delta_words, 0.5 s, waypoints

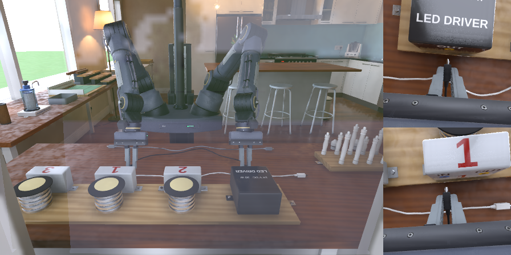R -218 421 731, 0 92 -38, -100 0 1, 12. L 190 421 728, -1 92 -39, -100 0 1, 12. Base. Camera 482, 0 35 94, 100 1 0

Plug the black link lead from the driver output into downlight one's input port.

R right 2 down 1 near 19 cw 1 close 12 L left 1 near 21 ccw 1 close 12 B500500500
